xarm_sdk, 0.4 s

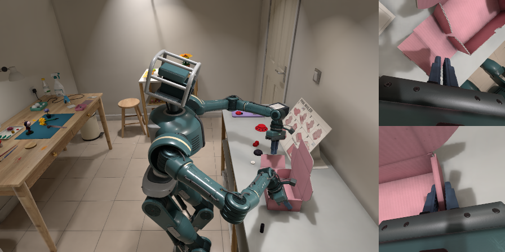R 564 -126 39, 57 2 -82, 3 -100 0, 14. L 530 173 123, -4 -35 -94, -75 -61 26, 7. Base. Camera 277 -982 935, -16 86 -49, 99 15 -5
right.set_servo_cartesian([564.1, -126.2, 39.4, 179.9, -34.6, 1.9])
right.set_gripper_position(112)
left.set_servo_cartesian([530.2, 173.0, 123.2, 164.4, -13.4, -47.0])
left.set_gripper_position(51)
base.move(0.0, 0.0, 0.0)

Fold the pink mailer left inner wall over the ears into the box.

right.set_servo_cartesian([564.0, -126.1, 39.1, 179.8, -34.6, 1.9])
left.set_servo_cartesian([531.9, 221.6, 106.8, 150.9, -14.3, -18.4])
left.set_gripper_position(0)
